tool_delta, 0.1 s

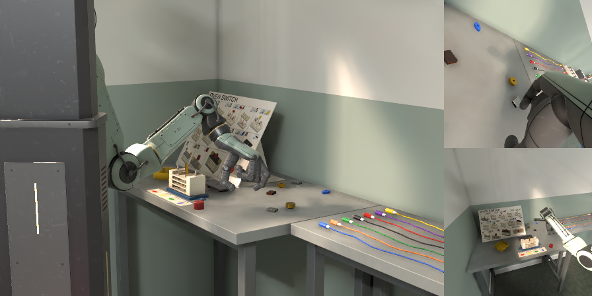R 61 491 1943, -3 98 -19, 96 -2 -27, 33, tips 21 20 136, 22 91 134, 8 52 90, -14 48 79. Base. Camera 545, 0 19 98, 100 0 0

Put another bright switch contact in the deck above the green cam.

R483546514505491524493t501506493i501496496m500500500r500500500
